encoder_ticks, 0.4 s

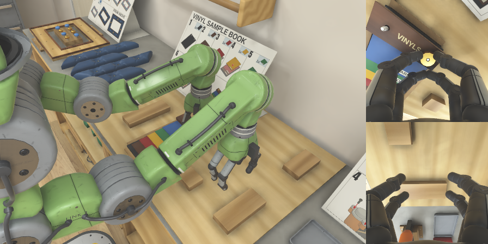R joints 4 -15 80 53 105 165 99, 494 -231 883, 0 0 -100, 100 2 0, 71, tips 18 -43 147, 18 43 147, -18 43 146, -18 -43 146. L joints -25 22 34 58 61 -149 -149, 553 -22 837, 1 0 -100, 58 -82 1, 15, tips 19 17 146, 18 -14 145, -18 -5 142, -18 5 142. Torso joints 635. Base. Camera 120 -510 1447, 45 60 -66, 81 -59 2
2099,1880,2963,2651,3237,3925,3177,71,18,-43,147,18,43,147,-18,43,146,-18,-43,146,1762,2293,2438,2708,2739,354,354,15,19,17,146,18,-14,145,-18,-5,142,-18,5,142,635,0,0,2048

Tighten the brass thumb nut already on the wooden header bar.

2099,1876,2966,2653,3237,3926,3177,71,18,-43,147,18,44,147,-18,43,146,-18,-43,146,1764,2291,2446,2703,2750,344,358,0,18,-9,133,20,19,126,-18,18,127,-18,-19,128,635,0,0,2048
